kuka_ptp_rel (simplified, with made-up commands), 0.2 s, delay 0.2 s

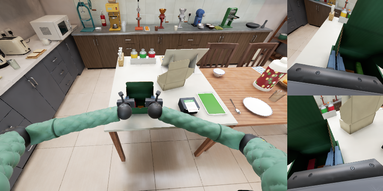R joints 35 37 -65 120 -16 -79 76, 731 -93 129, 91 -5 -42, -6 -100 -2, 2. L joints 46 41 -78 120 -13 -79 85, 734 95 128, 91 2 -41, 3 -100 2, 2. Torso joints 783. Base. Head -2 45. Camera 144 -3 744, 70 -3 -71, -4 -100 0

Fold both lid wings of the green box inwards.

R: PTP_REL {A1 -1.50, A2 0.00, A3 -1.00, A4 -1.30, A5 -7.38, A6 2.08, A7 3.40}
R: GRIP(0.9)
L: PTP_REL {A1 -1.62, A2 -0.24, A3 -0.97, A4 -1.32, A5 -7.46, A6 0.87, A7 3.19}
L: GRIP(0.0)
